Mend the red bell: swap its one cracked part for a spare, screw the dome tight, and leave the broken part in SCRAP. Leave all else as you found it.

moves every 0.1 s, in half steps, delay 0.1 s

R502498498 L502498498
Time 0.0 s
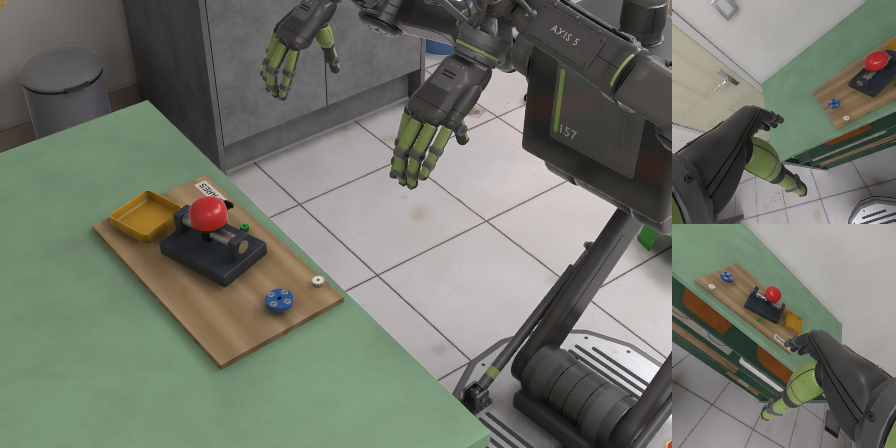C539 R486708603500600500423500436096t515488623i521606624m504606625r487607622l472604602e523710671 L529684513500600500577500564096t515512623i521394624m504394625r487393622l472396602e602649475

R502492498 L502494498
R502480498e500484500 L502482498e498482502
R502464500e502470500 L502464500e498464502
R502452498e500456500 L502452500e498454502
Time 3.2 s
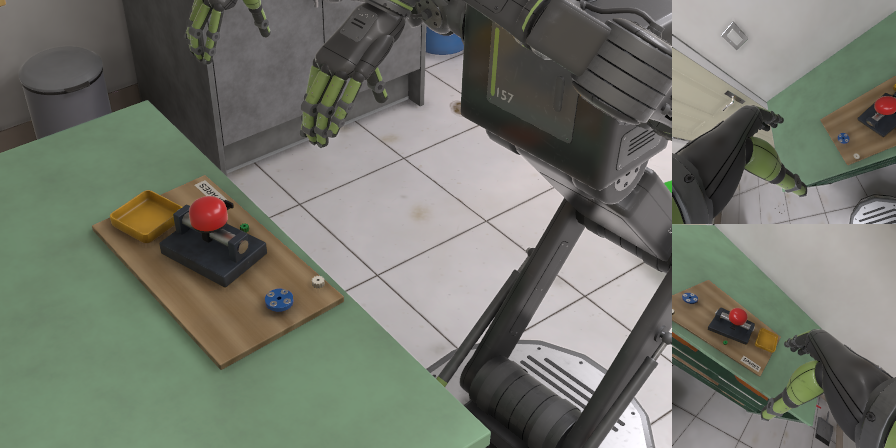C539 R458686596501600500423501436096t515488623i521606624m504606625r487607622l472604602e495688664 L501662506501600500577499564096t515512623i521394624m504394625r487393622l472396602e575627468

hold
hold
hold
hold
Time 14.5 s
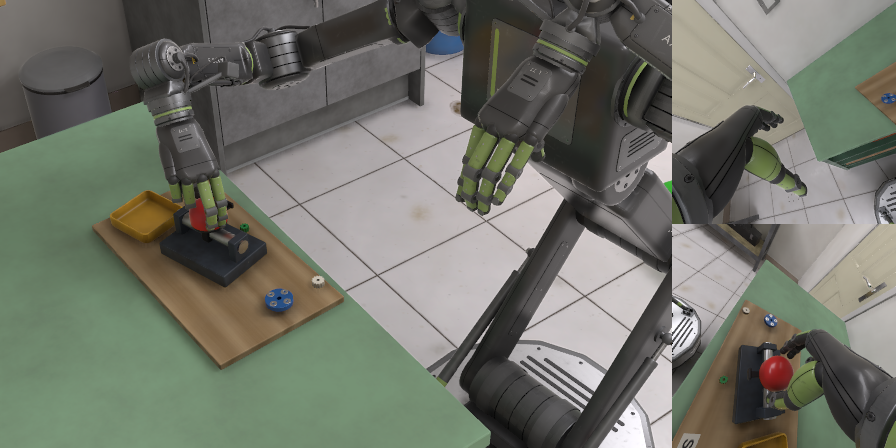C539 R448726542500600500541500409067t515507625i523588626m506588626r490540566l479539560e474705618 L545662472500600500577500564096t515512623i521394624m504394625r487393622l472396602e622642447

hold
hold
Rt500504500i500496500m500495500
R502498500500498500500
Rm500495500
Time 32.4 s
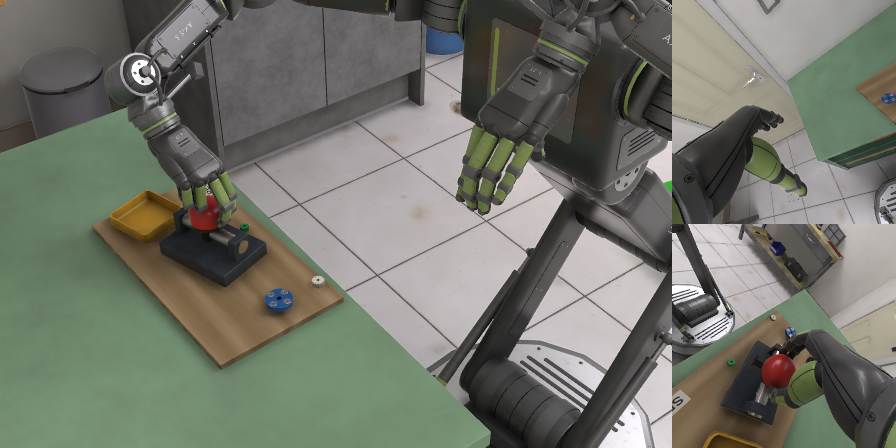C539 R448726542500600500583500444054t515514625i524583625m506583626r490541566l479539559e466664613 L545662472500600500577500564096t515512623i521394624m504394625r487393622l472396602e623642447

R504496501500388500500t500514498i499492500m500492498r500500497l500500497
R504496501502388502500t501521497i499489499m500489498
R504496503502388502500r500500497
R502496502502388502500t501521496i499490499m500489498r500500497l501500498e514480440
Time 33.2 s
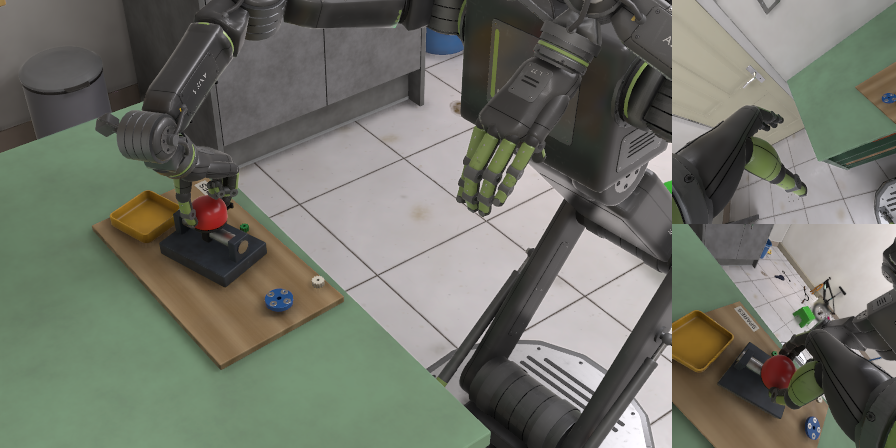C539 R448726542500600500547500588051t515515624i524581625m506581625r490541561l479540555e469660583 L545662471500600500577500564096t515512623i521394624m504394625r487393622l472396602e623642447

R499496504500388500500r500501497l500500498
R499496504500388500500
R499496504500390500500
R499496506500390500500r499501498l500501499
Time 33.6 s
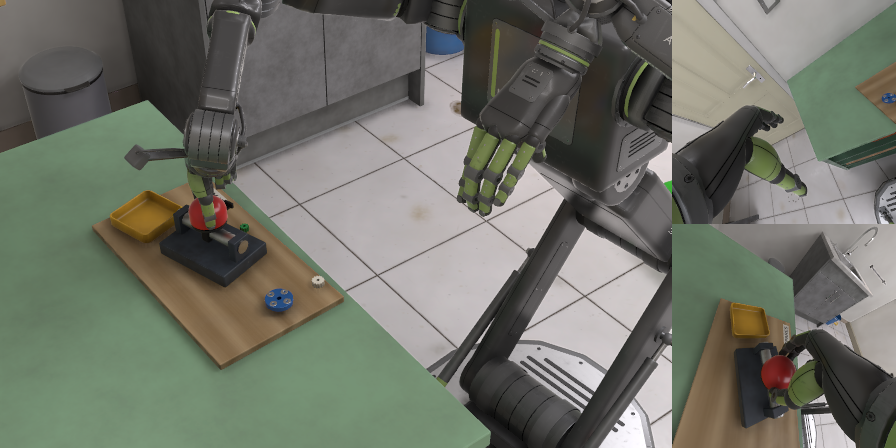C539 R448726542501600500466500594051t515514624i524580625m505581625r491541558l479540552e469653589 L545662471500600500577500564096t515512623i521394624m504394625r487393622l472396602e623642447

R497496506500388502500
R497498506500388502500
R497498504500390500500
R497498504500390500500
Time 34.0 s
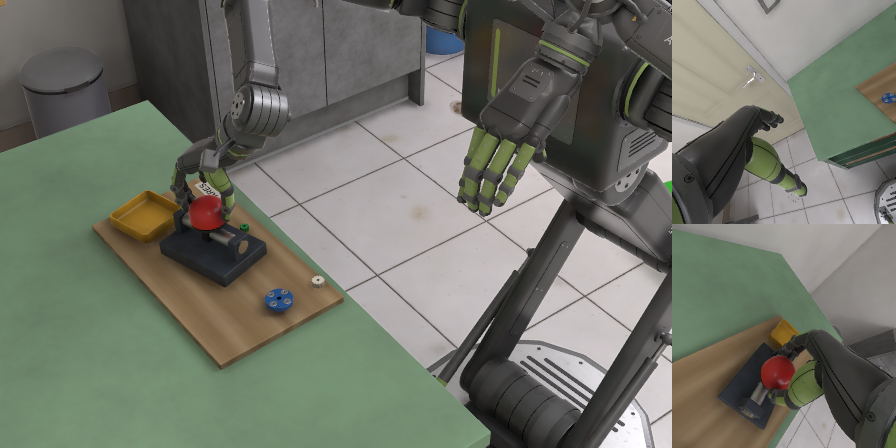C539 R448726542500600500408500538051t515514624i524579625m505580625r490542556l479541551e469649604 L545662471500600500577500564096t515512623i521394624m504394625r487393622l472396602e623642447

R497498504500390500500e508542617
R495498503498394500500
R495498503498396500500
R495498503498410500500
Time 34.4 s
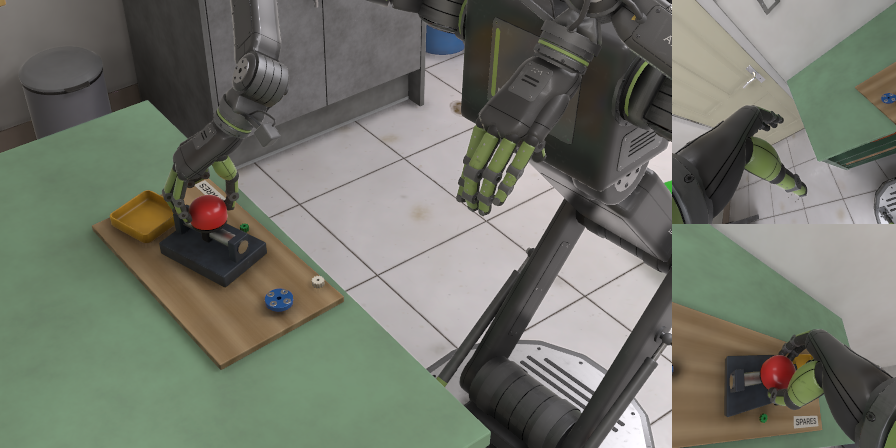C539 R448726542501600501408501460051t516514624i524580625m506580625r490542556l478541551e470656626 L545662472500600500577500564096t515512623i521394624m504394625r487393622l472396602e623642447

R495498503498426500500
R496498501498454500500
hold
Rt498522496m501492498r500501499l500501499
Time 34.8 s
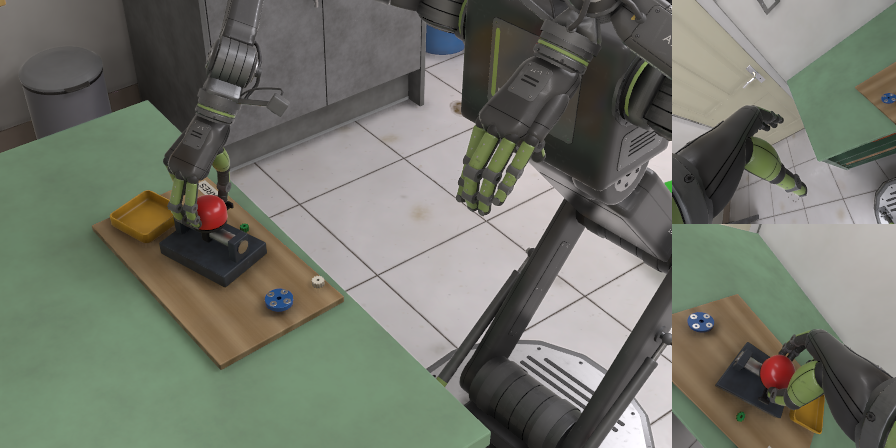C539 R448726542500600501443501418051t517514624i524580625m506580625r490542556l478541551e473659636 L545662472500600500577500564096t515512623i521394624m504394625r487393622l472396602e623642446

hold
Rt498519497i499493499m500493499r500501500
Rt499508500i500497500m500497500
R496498501498504500500t501499500i500501500m499500500r500499500l500499501
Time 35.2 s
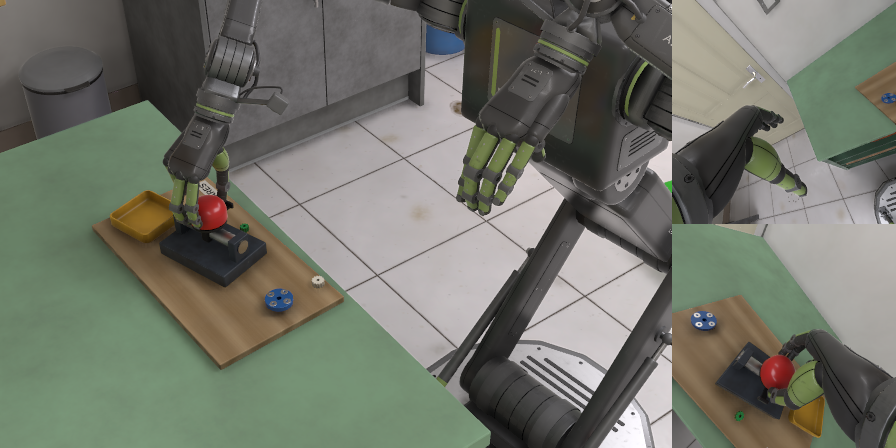C539 R448726542500600501444501417051t516514624i524580625m506580625r490543556l478542550e473659636 L545662472500600500577500564096t515512623i521394624m504394625r487393622l472396602e622642446

R496496501t501497500i500503500m500502500r500499500
R498494502498504498500t500496500i500505500m500505500
R500492502498510498500t499494500i499507500m500507500r500500503l500500502
R502490502498518500500t498495500i499504500m500504500r500499503l500499503
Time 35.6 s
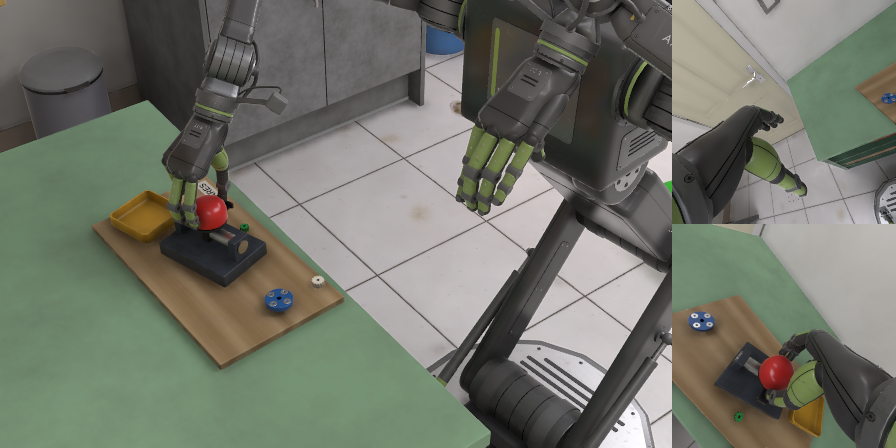C539 R448726542500600501443501418058t517510624i524583625m506582625r490542556l478541551e473659636 L545662472500600500577500564096t515512623i521394624m504394625r487393622l472396602e622642446

R504492501500542500500t499497500m500502500r500498507l501499503
R502492500500572500500t499500500r500499505l501498505e486498463
R502494498500594500500r500500504l501500503
R502496498500606500500r500501503l500500503
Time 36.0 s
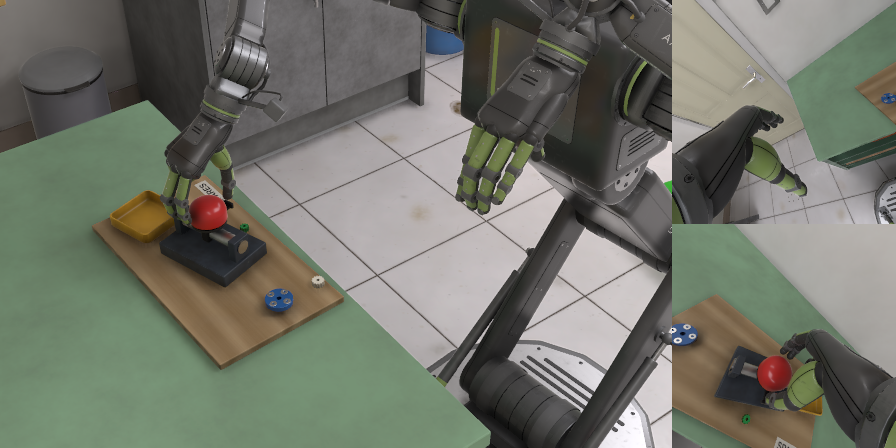C539 R448724543501600500421501439066t516506624i523587625m506587625r490540562l478540555e472658633 L545662472500600500577500564096t515512623i521394624m504394625r487393622l472396602e623642447

R502498498500612500500r500500502l500500502
R502498500500614500500r500500502e483486387
R504498501502614500500e492478391
R504496501502612500500l501500501
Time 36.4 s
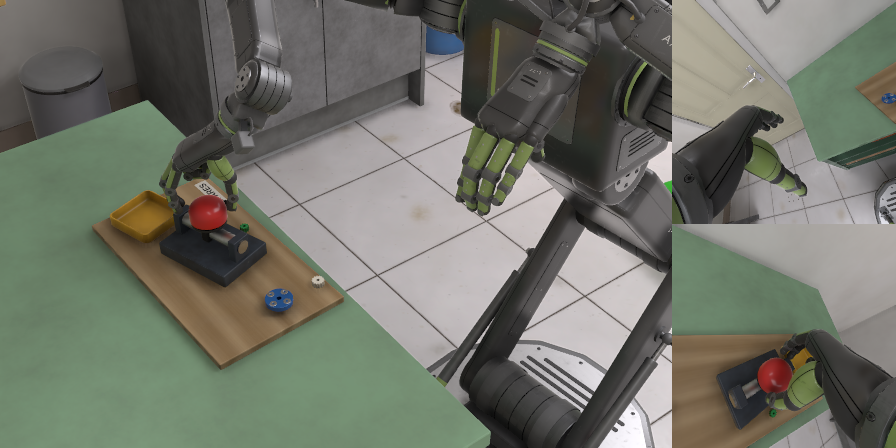C539 R448724542501600499401501516066t515507624i523587625m506587625r490541565l478539558e468656614 L545662472500600500577500564096t515512623i521394624m504394625r487393622l472396602e622642447

R504498501500612500500
R504498501500612498500e509492414
R502498502500610498500e513486425
R500496500500612500500e514494433
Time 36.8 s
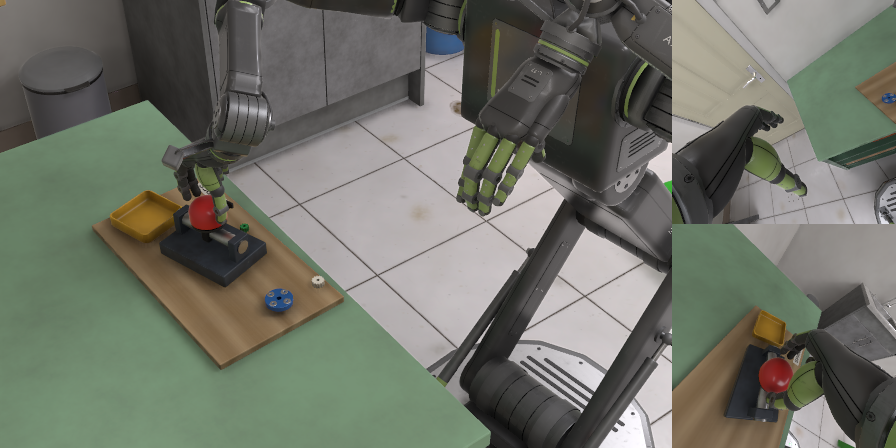C539 R448724542501600500445500583066t515507624i523587625m506587625r490541566l479539559e468654594 L545662472500600500577500564096t515512623i521394624m504394625r487393622l472396602e623642447

R502498502500612500500
R502498502500612500500e504524466
R502500502498612500500
R500498502498610500500
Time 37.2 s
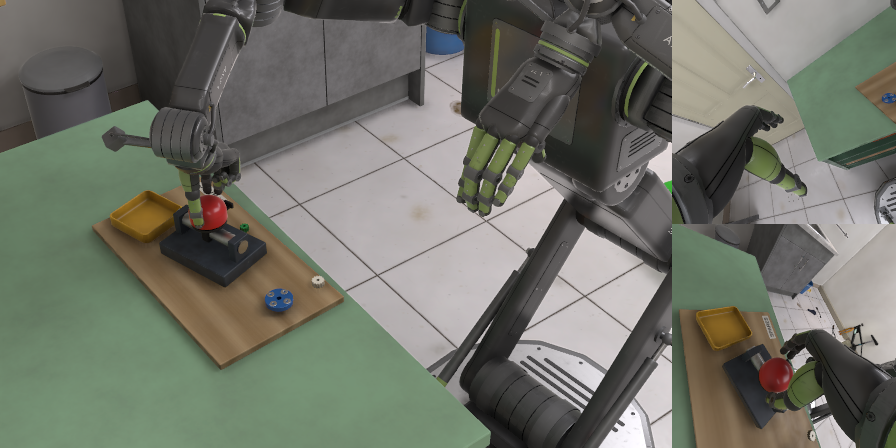C539 R448724542500600500525499597066t515507624i523587625m506587625r490541566l479539559e470656583 L545662471500600500577500564096t515512623i521394624m504394625r487393622l472396602e623642447

R500498502498610500500
R501498504500612500500
R501498504500612500500
R502500502498610500500
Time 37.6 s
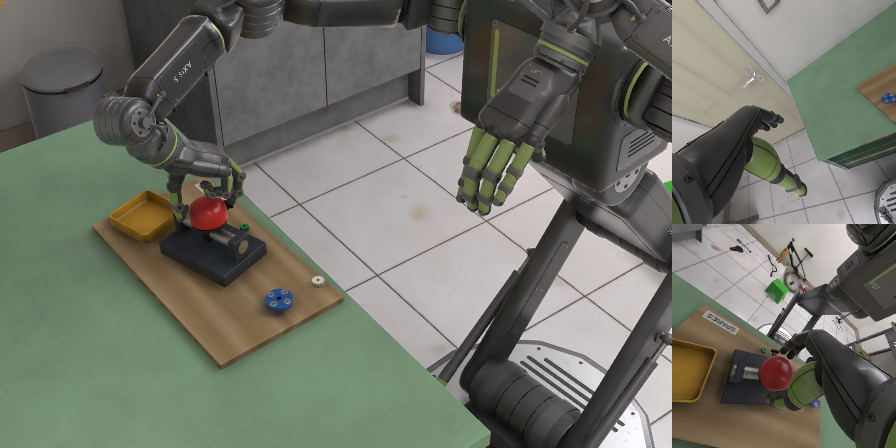C539 R448724542500600500589500546066t515507624i523587625m506587625r490541566l479539559e468661587 L545662471500600500577500564096t515512623i521394624m504394625r487393622l472396602e623642447

R502500502498612500500
R502498502498610500500
R502498502498610500500
R502500502500612500500e514488610
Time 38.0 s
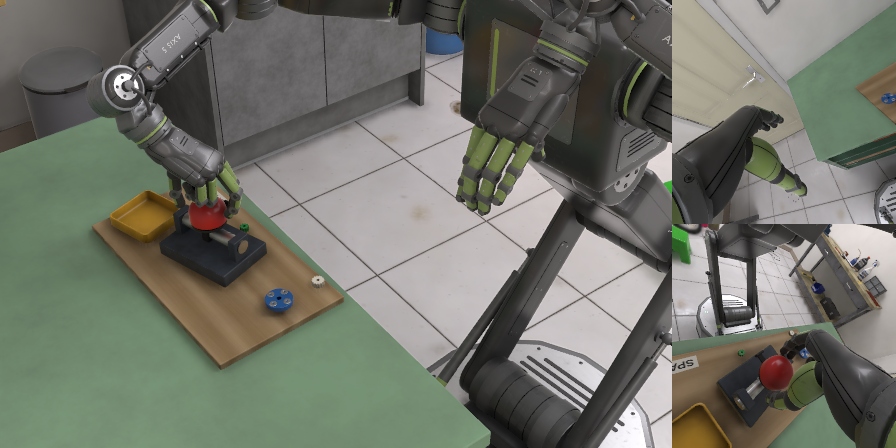C539 R448724542500600501594500466066t515507624i523587625m506587625r490541566l479539559e466662605 L545662472500600500577500564096t515512623i521394624m504394625r487393622l472396602e623642447

R502502500498598502500
R504504501498576502500
R504502501498546500500
R502500498498518500500
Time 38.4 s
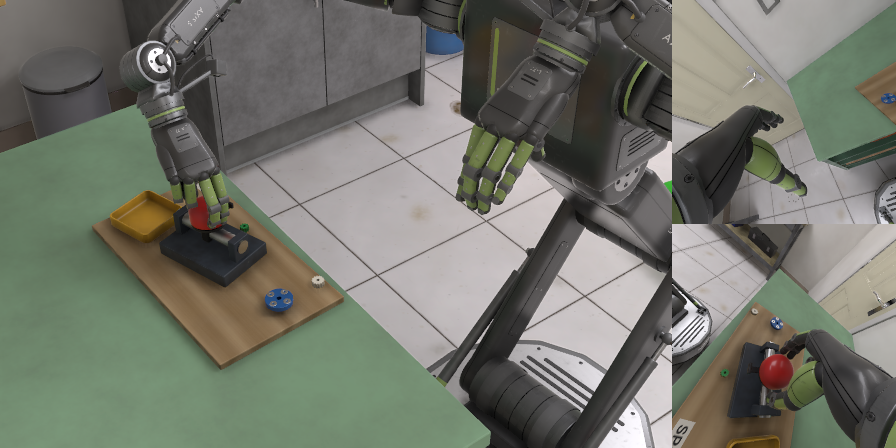C539 R448725543500600500549500413066t515507624i523587625m506587625r490541566l479539559e469660625 L545662472500600500577500564096t515512623i521394624m504394625r487393622l472396602e623642447

hold
R502498500
hold
hold
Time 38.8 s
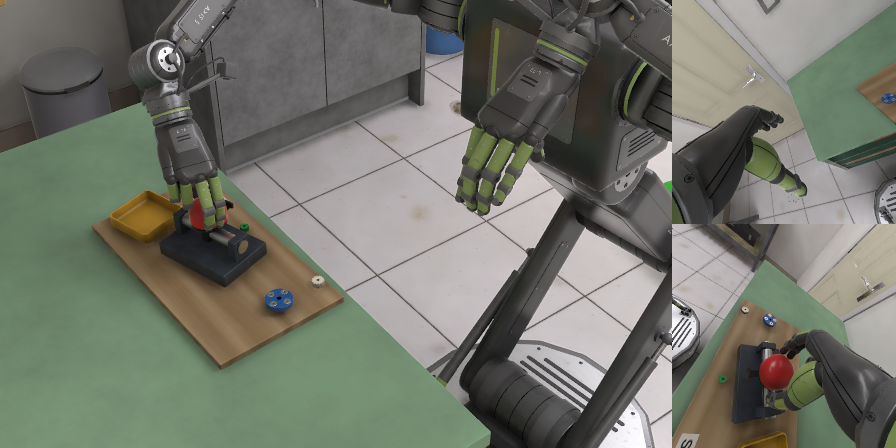C539 R448725542501600500542499409066t515507624i523587625m506587625r490541566l479539559e470660627 L545662472500600500577500564096t515512623i521394624m504394625r487393622l472396602e623642447

hold
R504498503
hold
hold
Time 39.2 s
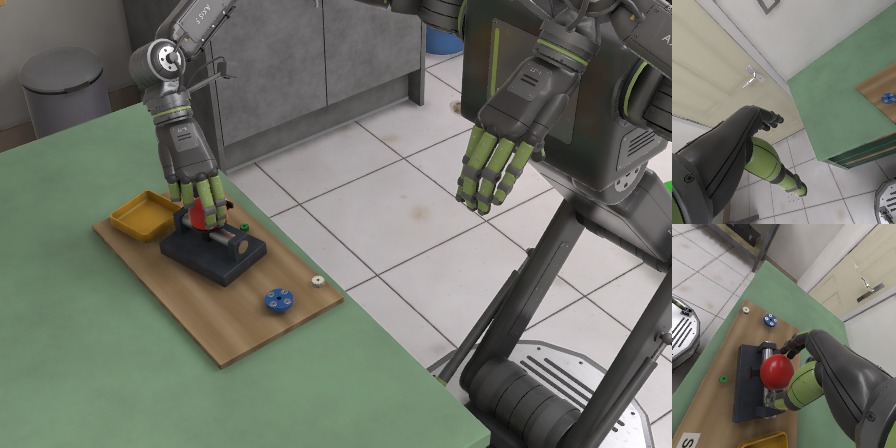C539 R448725543501600500542499409066t515507624i523587625m506587625r490541566l479539559e470660627 L545662472500600500577500564096t515512623i521394624m504394625r487393622l472396602e623642447

R502496500
hold
R502498498t500505500i500495500m500495500
R505500497
R505502497502498500500i500495500m500495500
Rt500504500i500495500m500495500
R502500500500496500500t500504500i500495500m500495500
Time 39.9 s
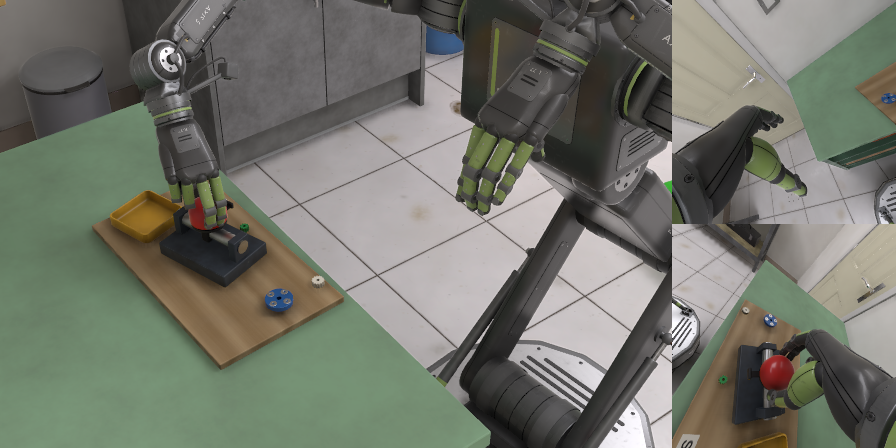C539 R448726542501600500542500409057t515511625i523582625m506582625r490541566l479539559e470660627 L545662472500600500577500564096t515512623i521394624m504394625r487393622l472396602e623642447

R502498502498490500500t500499500i500499500m500498500
R502498502500472502500t500506500i500498500m500497499
R502498502502442502500t500514498i500494499m500494498r500500497l500500498
R502498502502416500500t501521497i499490499m500490497e483506420
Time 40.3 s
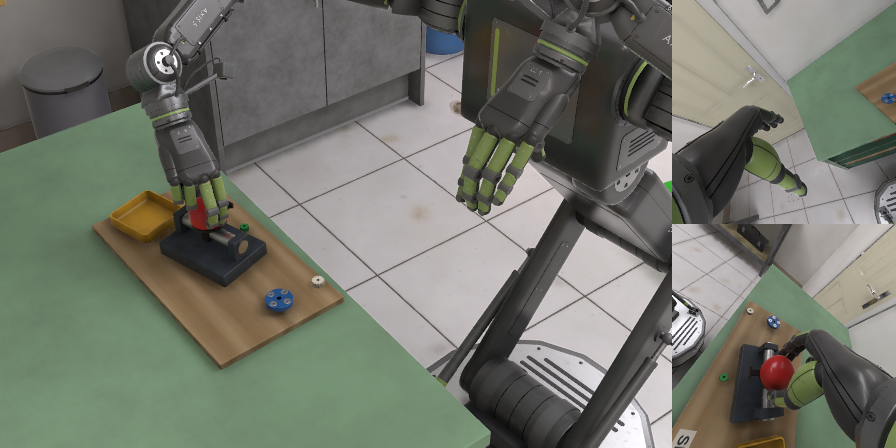C539 R448726542500600500551500414055t516511625i523581625m506580626r490541566l479539559e469660624 L545662472500600500577500564096t515512623i521394624m504394625r487393622l472396602e623642447

R502498500500398500500t501519497i499489499r500500497l501500497
R502496500500390500500t501519497i499487499m500487498r500500497
R502496500500388500500r500500497l501500498
R502496502502388502500r500500497l500500498
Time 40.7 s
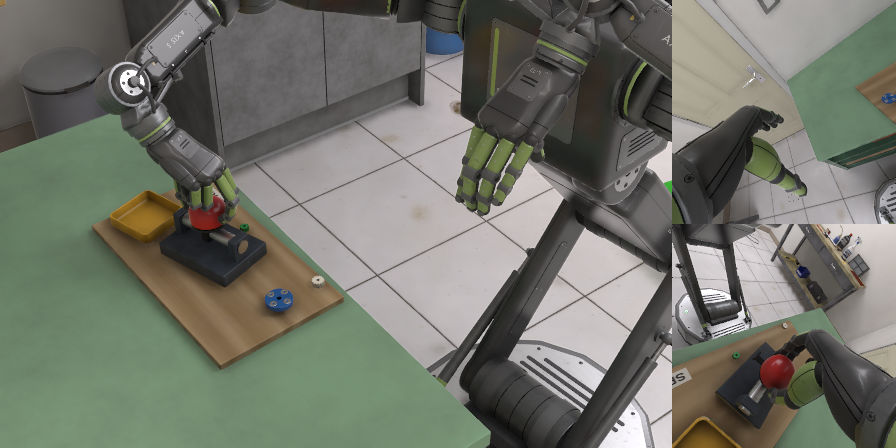C539 R448726542500600500595499469051t515514624i523581625m506580625r490541562l479539556e466663605 L545662472500600500577500564096t515512623i521394624m504394625r487393622l472396602e623642447

R502496502502388502500m500488497r500500497l500500498
R500496502502388502500e515490425
R500496502502388502500t501520497r500501497l500501498
R500496502500388502500
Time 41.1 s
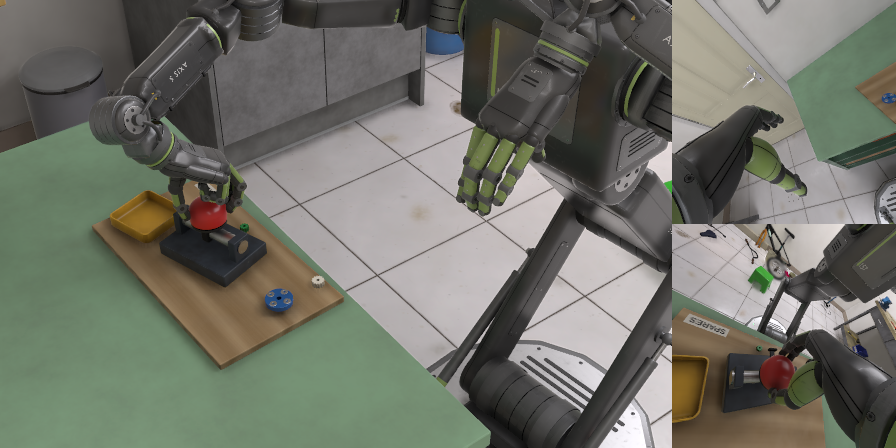C539 R448726542501600500588499548051t515514624i523580626m506579625r490540559l479540554e468663587 L545662471500600500577500564096t515512623i521394624m504394625r487393622l472396602e623642447

R500496502500388500500
R498496502500386502500r499501499l500501498e506464501
R498496502500388502500
R498496502500388502500
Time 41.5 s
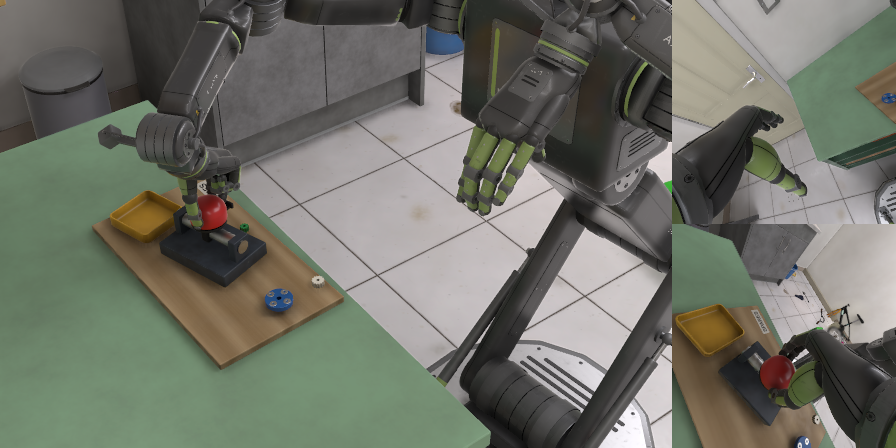C539 R448726542501600500523500597051t515514624i523580626m506579625r490542557l479541552e469657583 L545662472500600500577500564096t515512623i521394624m504394625r487393622l472396602e623642447

R498496502500388502500t503520497r500501499
R498496502500388502500
R498496500500388502500
R498496500498388500500
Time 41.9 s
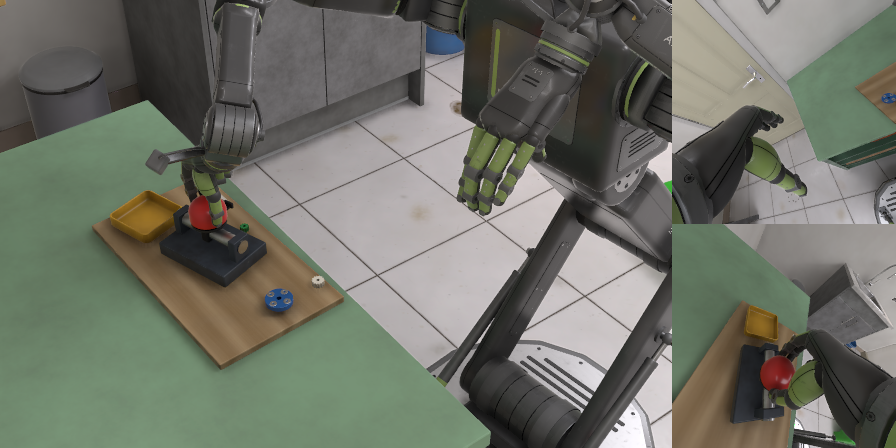C539 R448726542501600501443500582051t514513624i523579626m506579625r490543556l478541551e469651592 L545662472500600500577500564096t515512623i521394624m504394625r487393622l472396602e623642447

R498498500498386500500
R498498500498388500500e500514606
R500498500498388500500t504522497i499491499m500491498
R500498500498388500500e512536610
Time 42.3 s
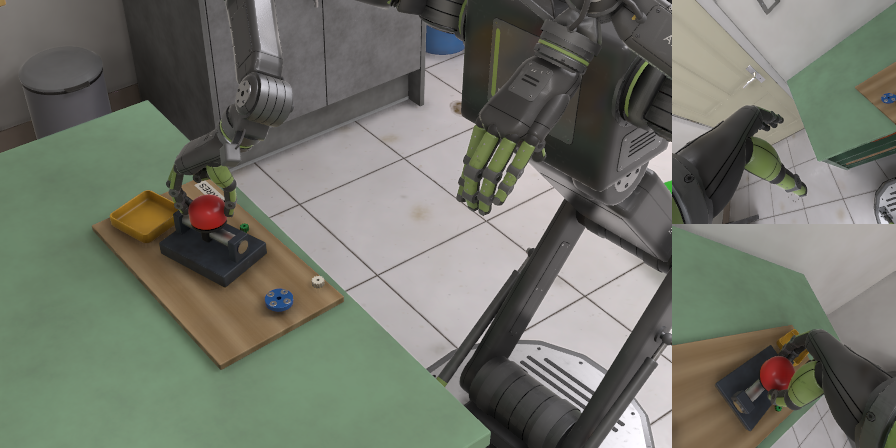C539 R448726542501600501401501514051t514512624i523578626m506578625r490543556l478541551e469651611 L545662472500600500577500564096t515512623i521394624m504394625r487393622l472396602e623642447

R502498500498394500500
R502498500498400500500
R502498500496412499500
R502498500496432499500t500523496
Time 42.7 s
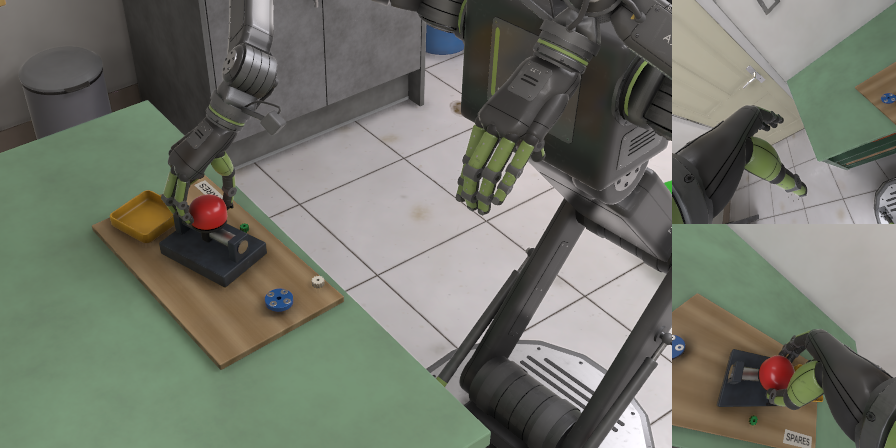C539 R448726542501600502420502440051t517512625i523578626m506577625r490543556l478541551e472657631 L545662472500600500577500564096t515512623i521394624m504394625r487393622l472396602e623642446

R502498500496462499500
hold
R502498500498498500500t498522496i500490498
hold
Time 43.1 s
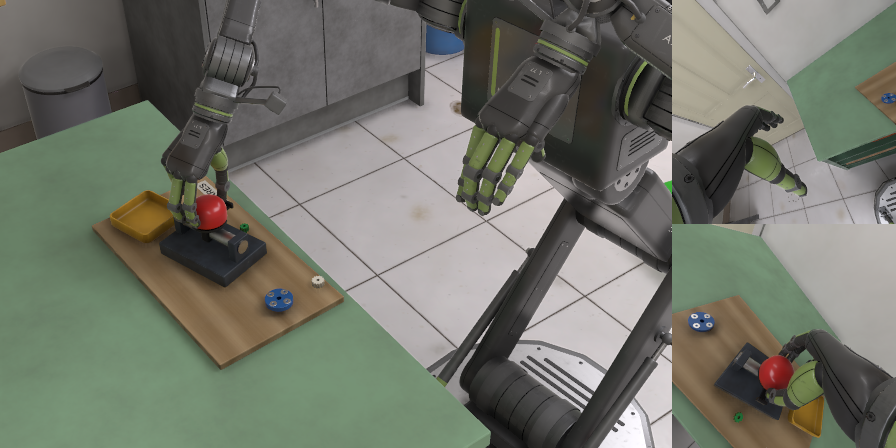C539 R448726542500600501444501417051t518512624i523579626m506577625r490543556l478541551e473658636 L545662472500600500577500564096t515512623i521394624m504394625r487393622l472396602e623642446

Rt498515498i500493499m500494499
Rt500505500i499498500m500498500
R502498500498502500500t501499500i499502500m500501500
R502494500t501497500i499504500m500503500
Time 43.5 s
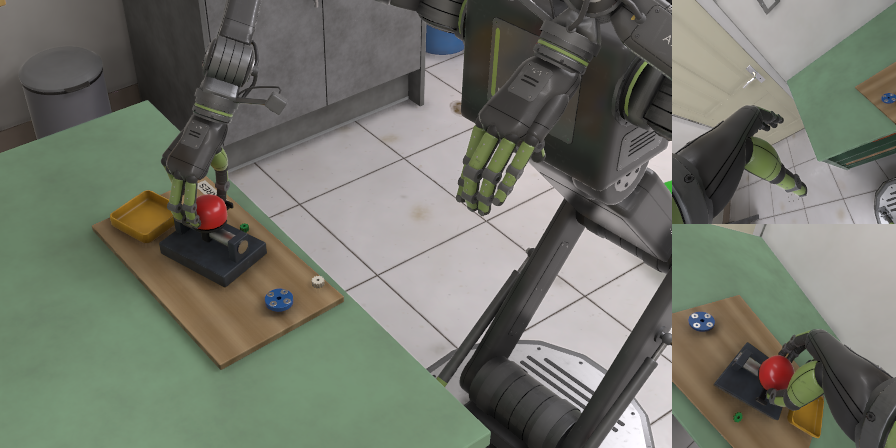C539 R448726542500600501444501417052t517511624i524579625m506578625r490543556l478541551e473658636 L545662472500600500577500564096t515512623i521394624m504394625r487393622l472396602e623642446

R502492500498504498500t500496500i500506500m500507500r500500501
R504490501498510500500t498495500i500506500m500509500r500498503l501498503
R504492501500524500500t498497500m500506500r500498506l500498505
R504492501500552500500t498499500r500499504l500499504e491506480
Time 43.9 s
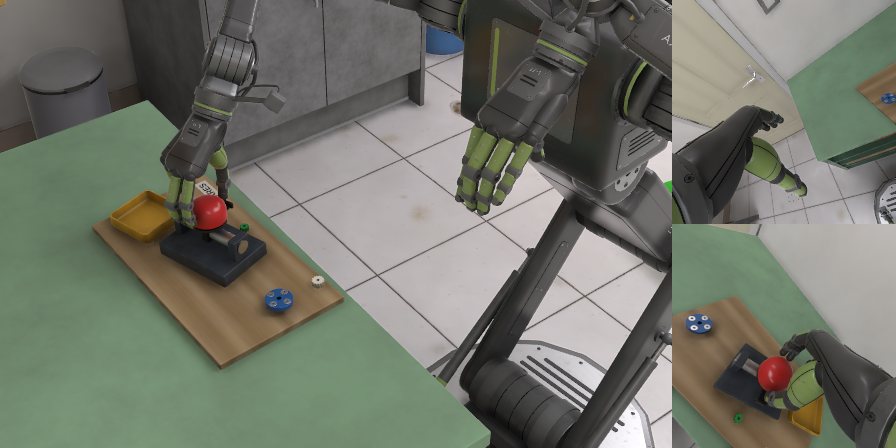C539 R448725542500600500441500420063t517507624i523585625m506584626r490542557l479541551e473658636 L545662472500600500577500564096t515512623i521394624m504394625r487393622l472396602e623642446

R504494499500580500500t499501500i501501500l500500502
R502496498500598500500t499501500r500500502l501500502
R500496498500608500500
R502496500500614500500r500500502l500500502
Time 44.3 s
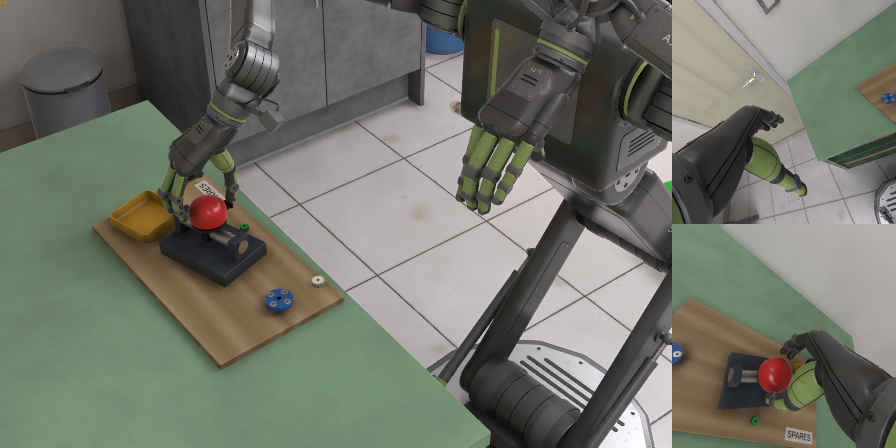C539 R448724542501600500408501460066t516506624i524587625m506587626r490541561l478539556e470658628 L545662472500600500577500564096t515512623i521394624m504394625r487393622l472396602e622642447

R504498501500612500500r500500502l500500502e488478394
R504498501502612500500r500500502
R502496500502612500500r500500502l500500502
R504498501500612500500e506492408
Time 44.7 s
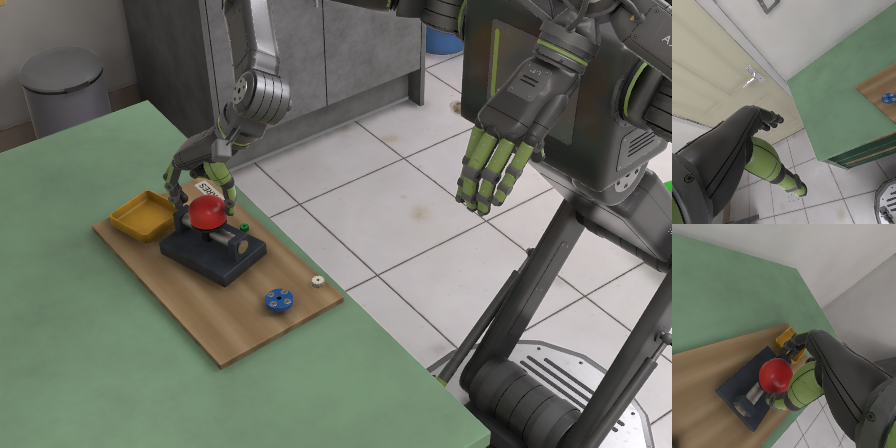C539 R447724542500600499409501542066t515506624i524587625m506587625r490541564l478539558e467655606 L545662472500600500577500564096t515512623i521394624m504394625r487393622l472396602e622642447

R504498501500610500500r500499501e512484417
R502496500500612500500e515486425
R502498502500612498500l501500500e512504441
R500496502498612500500
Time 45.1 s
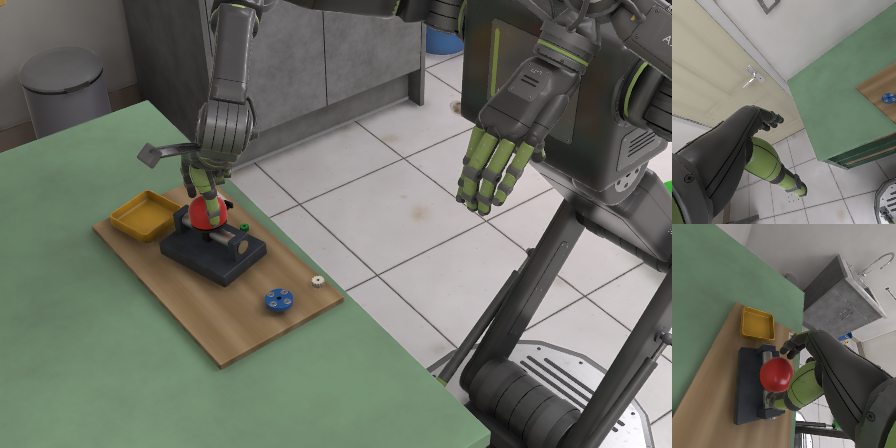C539 R448724542500600500469500595066t515506624i524587625m506587626r490540566l478539559e469653589 L545662472500600500577500564096t515512623i521394624m504394625r487393622l472396602e623642447

R502498502498610500500
R502498502500610500500
R502500502500612500500
R500500502498612500500
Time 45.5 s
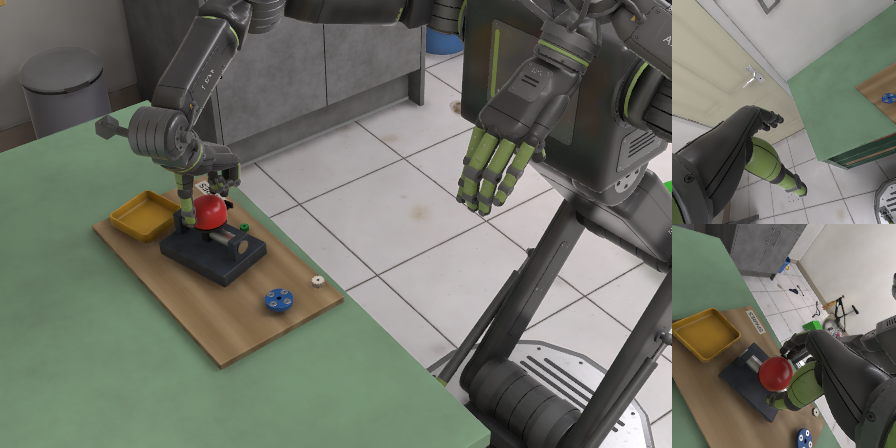C539 R448724542500600500550500587066t515506624i524587625m506587626r490540566l479539559e470658583 L545662471500600500577500564096t515512623i521394624m504394625r487393622l472396602e623642447

R499498504498612500500e489512541
R501498504498610500500
R501498504500612500500
R502498502500612500500
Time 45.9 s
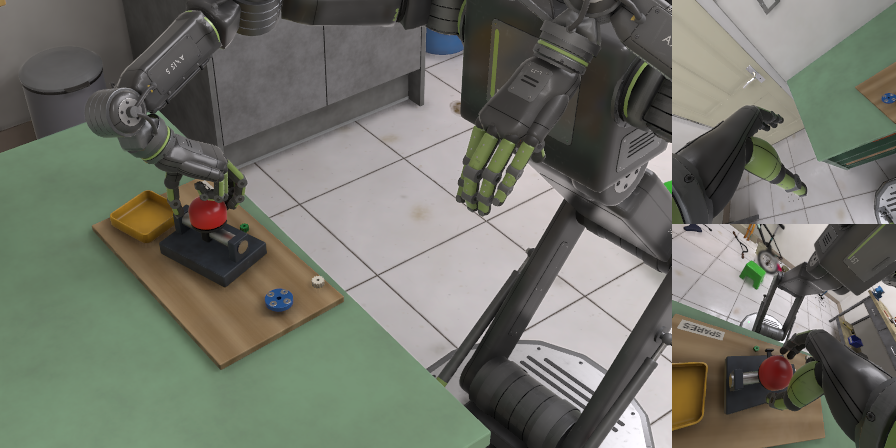C539 R448724542500600500598500521066t515506624i524587625m506587626r490540566l479539559e467661591 L545662472500600500577500564096t515512623i521394624m504394625r487393622l472396602e623642447

R500498502498612500500
R502500502498610500500
R502500502498608502500
R504504503498592502500
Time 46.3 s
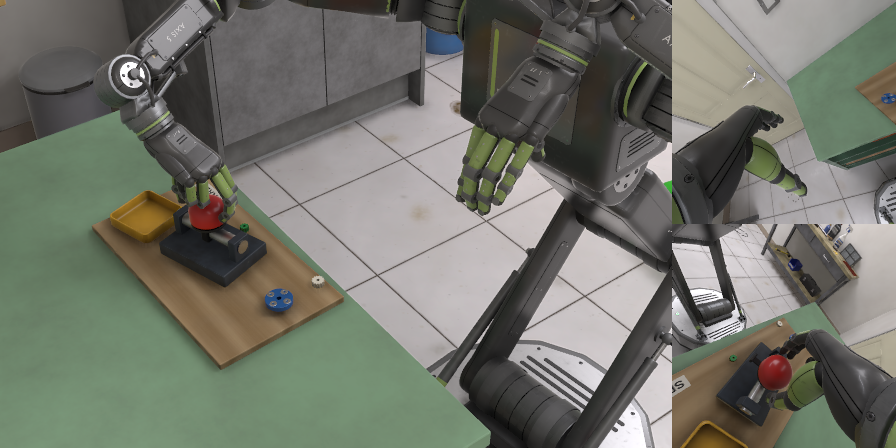C539 R448724542501600501581500442066t515506624i524587625m506587626r490540566l479539559e467661613 L545662472500600500577500564096t515512623i521394624m504394625r487393622l472396602e623642447

R504504501498570500500
R504502499498538500500
hold
hold
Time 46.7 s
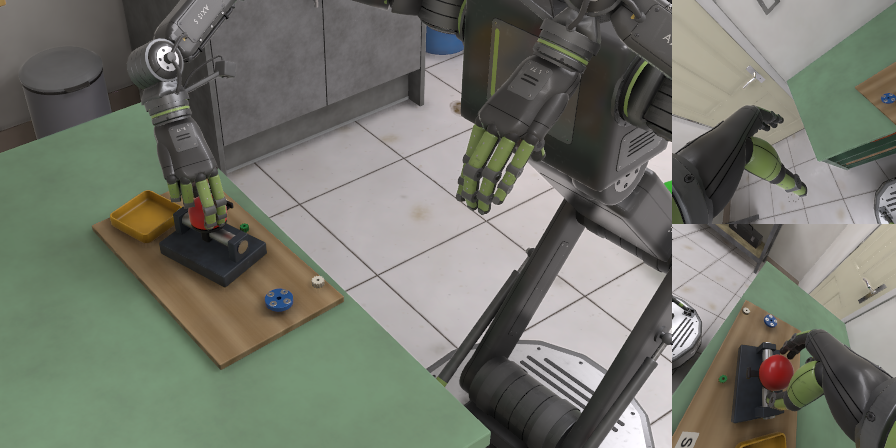C539 R448725542501600500542500409066t515506624i524587625m506587626r490540566l479539559e470660626 L545662472500600500577500564096t515512623i521394624m504394625r487393622l472396602e623642447

hold
R504500503t500505500i500495500m500495500
R503504505
R504502503500498500500t500505500i500495500m500495500
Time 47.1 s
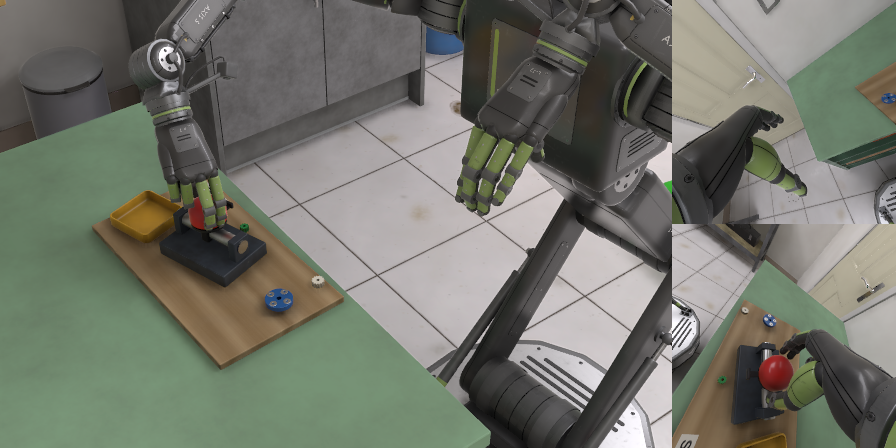C539 R448725542501600500542499409064t515507624i524586625m506586626r490540566l479539559e470660627 L545662472500600500577500564096t515512623i521394624m504394625r487393622l472396602e622642447

R504500501500496500500t500504500i500495500m501495500
R502498500500490500500t500504500i499500500m501495500
R502498502500480502500t500504500i500501500m501500500
R502498502502452502500i500497500m500498499
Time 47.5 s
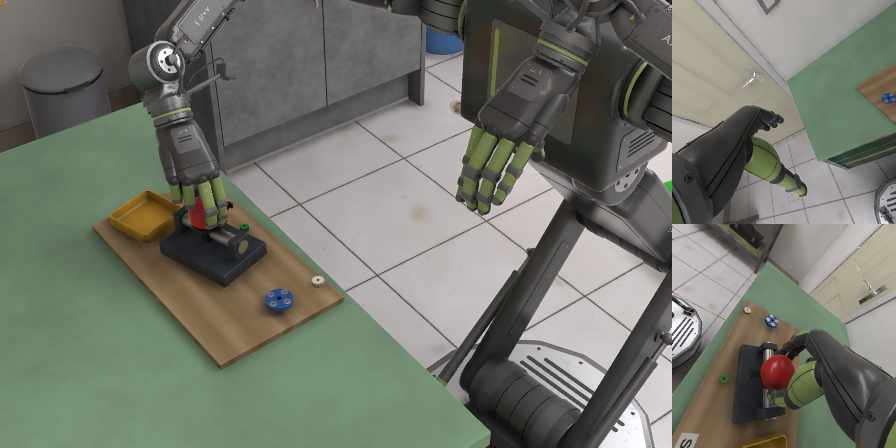C539 R448726542501600500545499411054t515512624i524581625m506581626r490540566l479539559e469660626 L545662472500600500577500564096t515512623i521394624m504394625r487393622l472396602e623642447

R502498502502422500500t500511499i500493500m500493499r500501498l500500498
R502498500502402500500t501517497i499488499m499488497r500500497
R502498500500394500500t501518497m500488497r500500497l501500497e488506390
R502496500500390500500t501520497i499488499m500487497r500500497
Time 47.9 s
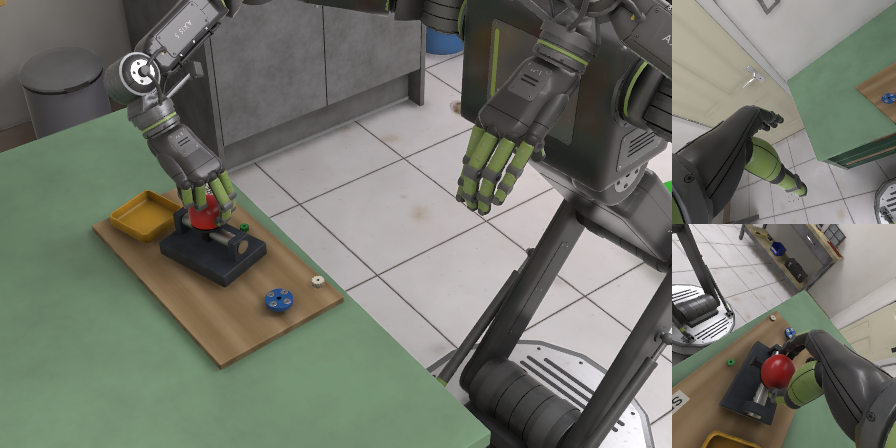C539 R448726542500600500583500445052t515515624i524581626m506581626r490540564l479539558e466663613 L545662472500600500577500564096t515512623i521394624m504394625r487393622l472396602e623642447

R502496502502388502500r500500497l501501498
R502496502502388502500r500500497l500500498
R502496502502388500500r500500497l500500498
R502496502502388500500
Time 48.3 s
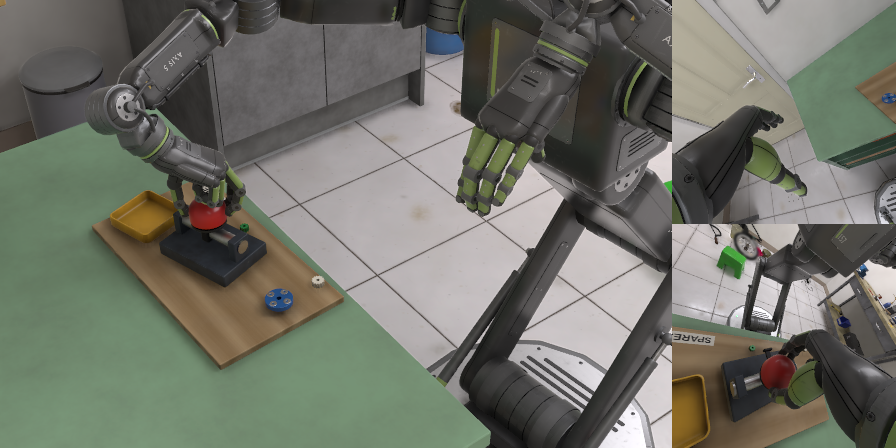C539 R448726542500600500597500523051t515515624i524580626m506580625r490540561l479540555e467663591 L545662471500600500577500564096t515512623i521394624m504394625r487393622l472396602e623642447

R502496502500388502500t502520496r500501497l500501498
R500496502500390500500e511470484
R499496504502388500500
R500496502502388500500t503521497r499501499l500501498
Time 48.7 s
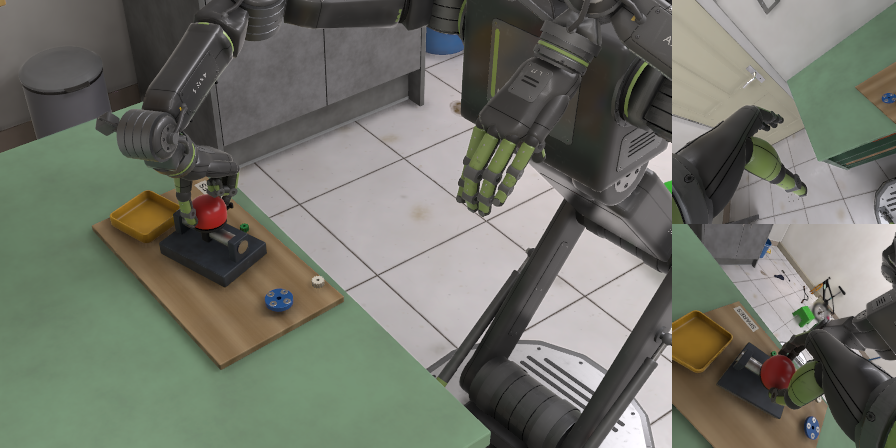C539 R448726542500600500548500588051t515514624i524580626m506580625r490541558l479540553e469660583 L545662471500600500577500564096t515512623i521394624m504394625r487393622l472396602e623642447

R500496502500388500500
R497496504500390500500
R497496504500390500500r500501499
R498496502500388500500e498472560
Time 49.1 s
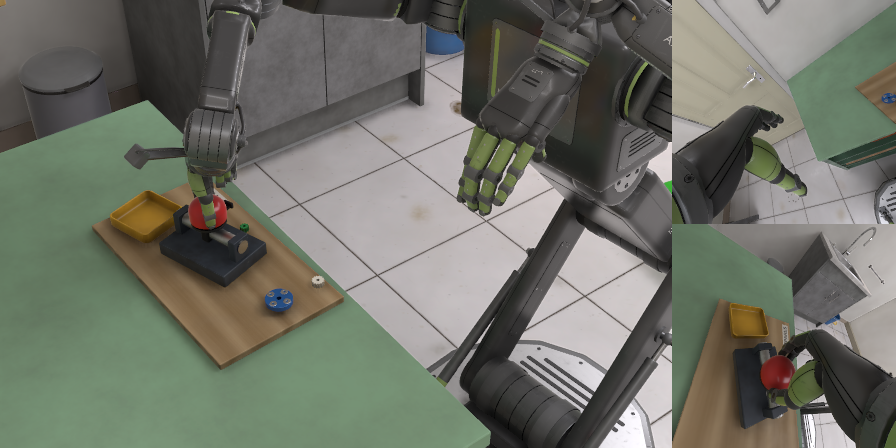C539 R448726542501600500467500594051t515513624i524579626m506579625r490541557l478541551e469653589 L545662471500600500577500564096t515512623i521394624m504394625r487393622l472396602e623642447

R498496502500390502500
R498498502500390502500
R498498502500388500500
R498498502500390500500m500491498r500501500e503526610
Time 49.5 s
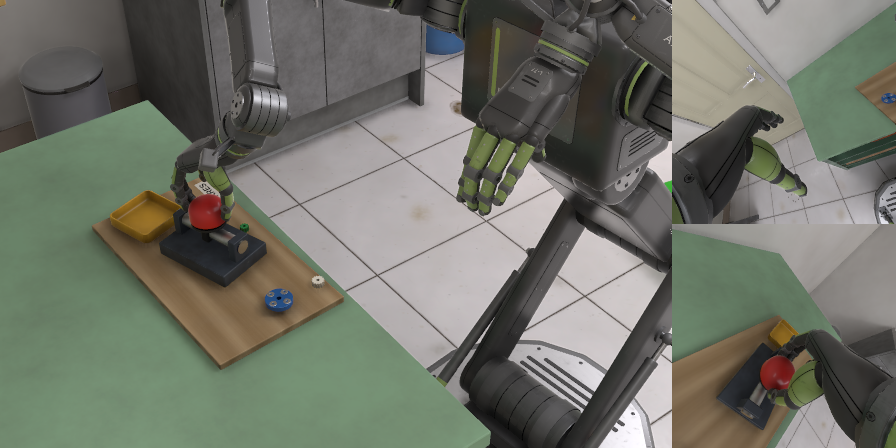C539 R448726542500600500408500539051t515513625i524579626m506578625r490542556l478541551e469649604 L545662472500600500577500564096t515512623i521394624m504394625r487393622l472396602e623642446

R498498502500390500500
R498496502498396500500
R500496502498400500500
R500492502498412500500
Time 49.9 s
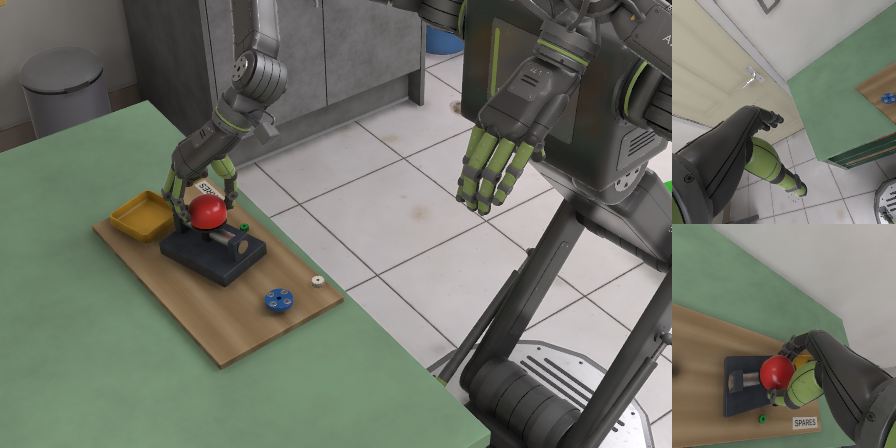C539 R448725542501600501409501460051t516513625i524579626m506578625r490543556l478541551e471654626 L545662472500600500577500564096t515512623i521394624m504394625r487393622l472396602e623642447

R500488502498426500500e515522545
R500488500498452500500
hold
R500496500500496500500
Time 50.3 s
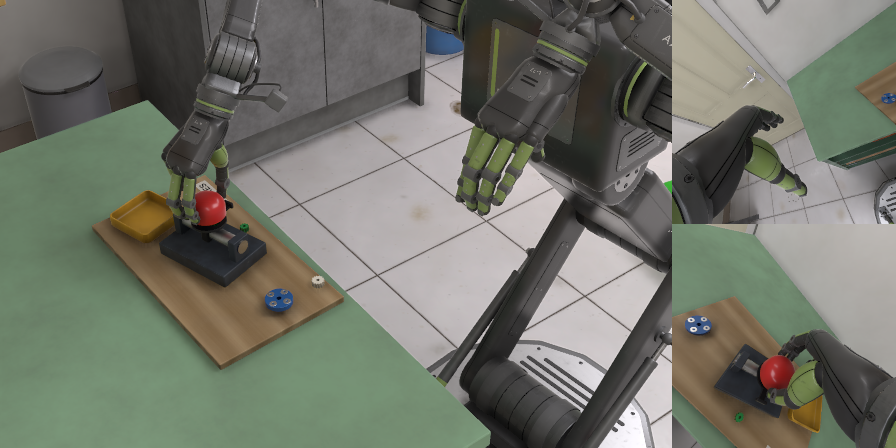C539 R448724542500600500442500418051t516513625i524579626m506579625r490543556l478541551e474658636 L545662472500600500577500564096t515512623i521394624m504394625r487393622l472396602e622642447

hold
hold
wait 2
R502488502
R502476502
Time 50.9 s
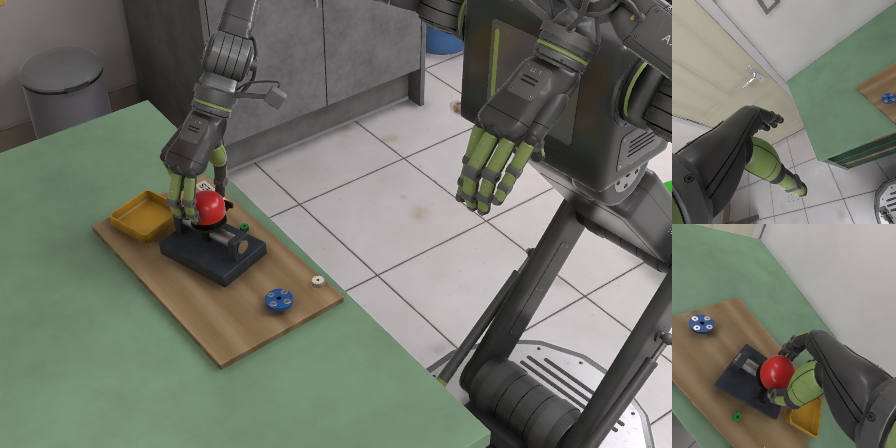C539 R448724542500600500444500417051t516513625i524579626m506579625r490543556l478541551e474658637 L545662472500600500577500564096t515512623i521394624m504394625r487393622l472396602e622642447

R503460509
R501454520500502500500
R493472550500508500500
R488498581500512500500
